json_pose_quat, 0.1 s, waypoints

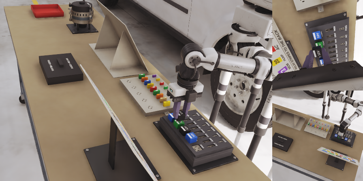R 682 227 94, 0 -1 -100, -100 0 0, 27. Base. Camera 1222 896 687, -40 -75 -52, -90 42 9
{"arm": {"position": [0.682, 0.227, 0.094], "rotation": [0.004, 0.706, -0.708, 0.000], "gripper": 0.027}, "base": [0.000, 0.000, 0.000]}

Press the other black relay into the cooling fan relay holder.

{"arm": {"position": [0.680, 0.255, 0.094], "gripper": 0.000}}
